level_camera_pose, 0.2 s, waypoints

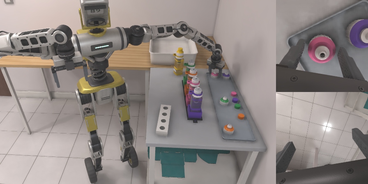R -292 538 843, 0 100 0, 92 0 40, 110. L 536 874 1436, 15 98 15, 72 0 -70, 64. Base. Camera 903, -1 58 81, 100 2 0
R427634461500600500592500540110 L634718609515598515572500430064 B500500500

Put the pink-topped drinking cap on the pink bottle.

L634718609515598515571500429041
